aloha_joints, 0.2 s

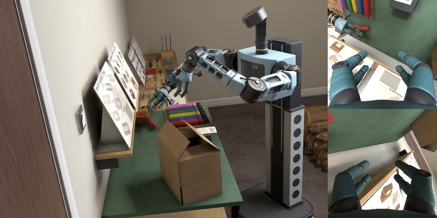R joints 82 86 -101 106 -12 11 32, 573 -322 975, 80 50 -34, -32 82 47, 54, tips 18 -35 131, 19 35 131, -19 35 131, -19 -35 131. L joints 89 15 -55 76 83 -89 -41, 559 -35 1151, 23 -51 -83, 22 86 -47, 64, tips 19 40 131, 19 -40 131, -19 -40 131, -19 40 131. Torso joints 676. Base. Camera 1355 1553 1756, -38 -85 -37, -89 45 -11
[1.545, 0.254, -0.960, 1.322, 1.452, -1.550, -0.710, 0.58, 0.019, 0.040, 0.131, 0.019, -0.040, 0.131, -0.019, -0.040, 0.131, -0.019, 0.040, 0.131, 1.423, 1.496, -1.770, 1.842, -0.202, 0.187, 0.550, 0.48, 0.018, -0.035, 0.131, 0.019, 0.035, 0.131, -0.019, 0.035, 0.131, -0.019, -0.035, 0.131, 0.676, 0.000, 0.000, 0.000]

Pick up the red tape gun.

[1.547, 0.209, -0.970, 1.289, 1.438, -1.500, -1.002, 0.57, 0.019, 0.040, 0.131, 0.019, -0.040, 0.131, -0.019, -0.041, 0.131, -0.019, 0.041, 0.131, 1.453, 1.437, -1.778, 1.602, -0.487, 0.498, 0.377, 0.48, 0.019, -0.035, 0.131, 0.019, 0.035, 0.131, -0.019, 0.035, 0.131, -0.019, -0.035, 0.131, 0.676, 0.000, 0.000, 0.000]
